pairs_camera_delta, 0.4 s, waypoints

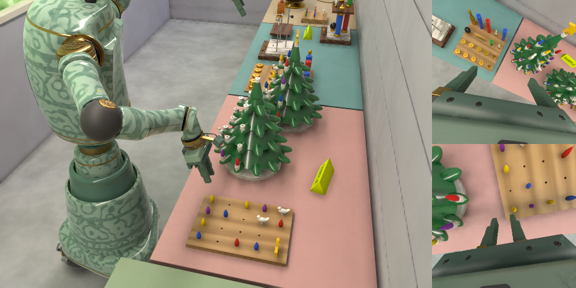R -22 97 1235, 31 80 51, -24 59 -78, 26. L 102 -535 1579, 50 70 50, 0 58 -81, 110. Base. Camera 901, -1 -81 -59

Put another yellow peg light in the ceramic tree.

R: position x=+5 y=+41 z=-8 rotation rx=-0.5 ry=-3.3 rz=-2.6 | L: position x=+0 y=+0 z=+0 | base forward=+0 left=+0 turn_left=+0.0
